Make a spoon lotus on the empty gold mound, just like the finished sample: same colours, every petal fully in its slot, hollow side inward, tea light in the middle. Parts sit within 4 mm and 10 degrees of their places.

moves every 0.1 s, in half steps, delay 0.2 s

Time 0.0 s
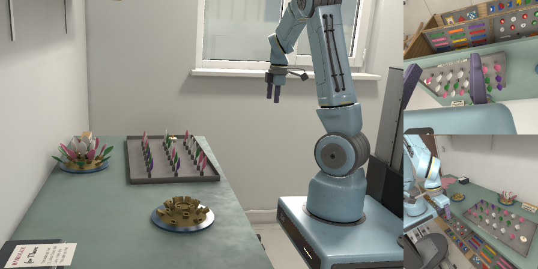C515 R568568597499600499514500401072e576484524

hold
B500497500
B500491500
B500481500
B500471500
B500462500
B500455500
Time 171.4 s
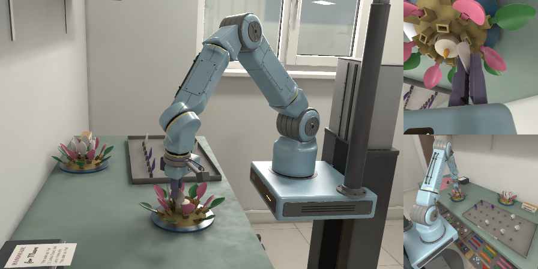C515 R489613486497600509447506416003e528509532

hold
hold
hold
R499498498
R496492493502500499500
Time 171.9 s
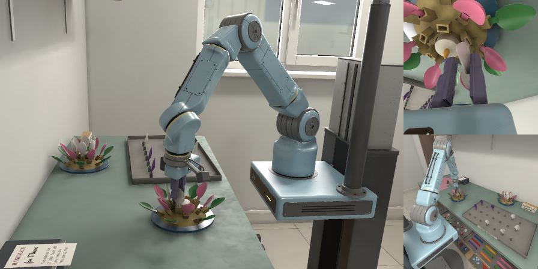C515 R489613486497600509447506416019e528509532

R494480489
R498462492
R501450497
R502458508
R503474528500502500500
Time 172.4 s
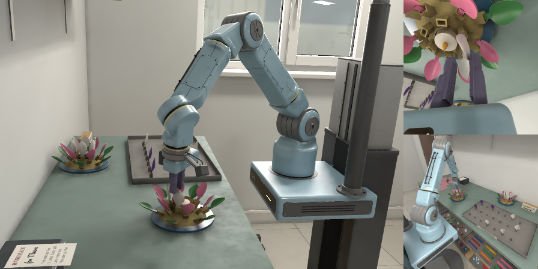C515 R489605485498600510447507416019e530507533

R505484559498508501500
R506492589499514503500
R507498607497522505500
R509500619497528505500
R508500621496530506500
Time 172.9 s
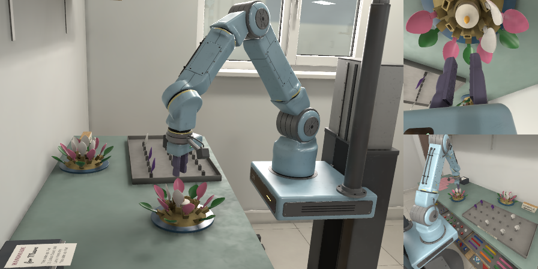C515 R490601503496600509438505422019e535498544

R508502621496530506500
R510504621496530506500
R510504621496530506500
R507506620497530505500
R508506621496530506500
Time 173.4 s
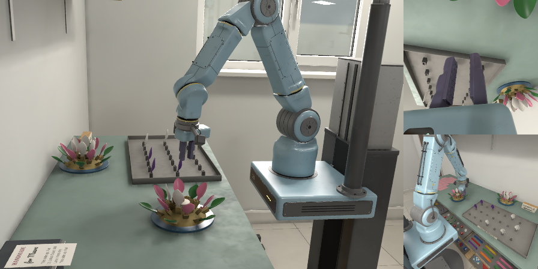C515 R492602533493600506420498440019e541491556

R510506621496530506500e514488556
R510506623496530506500
R509508623495530504500
R508508621495530504500
R509508623496530506500
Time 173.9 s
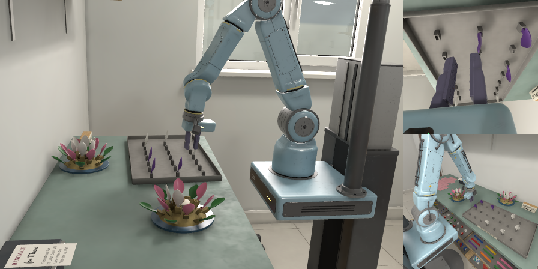C515 R494604569489599504406491468019e546486573

R510508623494532506500
R510510621493532504500
R509512619495528504500
R509512611497522503500
R509512592497514503500
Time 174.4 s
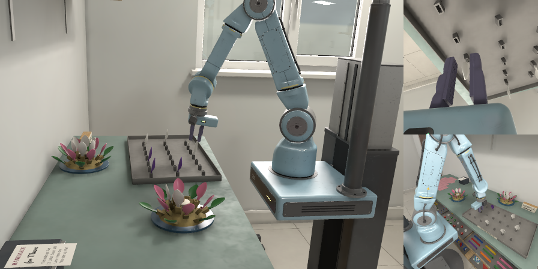C515 R496606599486599501401486494019e547487587

R506514565498508501500
R502512537
R501506515
hold
hold
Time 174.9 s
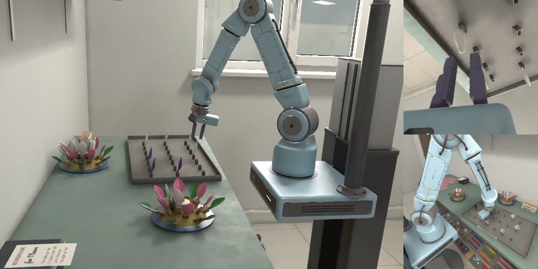C515 R498610618484599501401484504019e546490600

hold
R499514498
R501528497501498502500
R499532498
R499528498
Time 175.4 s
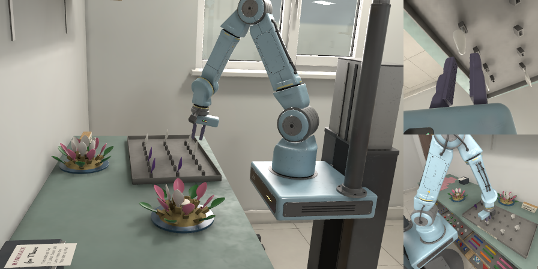C515 R498613617484599501401484503019e544491602

R499524498
R500520500
R500514500
R500512500
hold
